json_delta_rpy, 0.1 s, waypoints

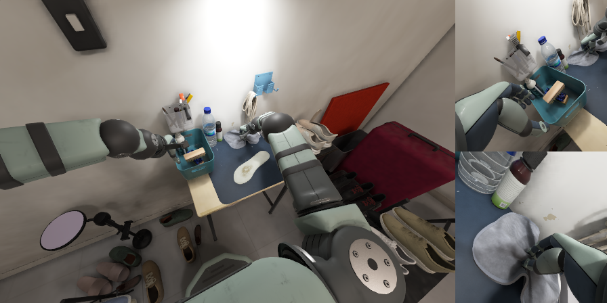R 669 -368 15, 0 0 -100, 100 1 0, 0, tips 12 37 104, 17 49 104, 2 45 105, -10 42 102. L 513 -4 219, -1 -21 -98, -100 9 -1, 47, tips 12 -9 105, 18 -69 105, 4 -69 106, -11 -70 102. Camera 125 -31 638, 60 -26 -76, -40 -92 0

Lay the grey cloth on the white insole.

{"right": {"position": {"x": -1.4, "y": -0.1, "z": -3.1}, "rotation": {"roll": 0.5, "pitch": -0.1, "yaw": -0.1}, "thumb": {"thumb_x": 7.5, "thumb_y": 38.4, "thumb_z": -27.9}, "index": {"index_x": -0.1, "index_y": -21.2, "index_z": -10.3}, "middle": {"middle_x": 2.6, "middle_y": -14.0, "middle_z": -6.8}, "ring": {"ring_x": 0.0, "ring_y": 0.5, "ring_z": 0.0}}, "left": {"position": {"x": 0.3, "y": -0.7, "z": 0.1}, "rotation": {"roll": -0.1, "pitch": 0.1, "yaw": 0.4}, "grip": 0.60, "thumb": {"thumb_x": 0.1, "thumb_y": 0.5, "thumb_z": -0.5}, "index": {"index_x": 0.0, "index_y": -0.5, "index_z": 0.0}, "middle": {"middle_x": 0.0, "middle_y": 0.0, "middle_z": -0.4}, "ring": {"ring_x": 0.0, "ring_y": -0.2, "ring_z": 0.0}}}
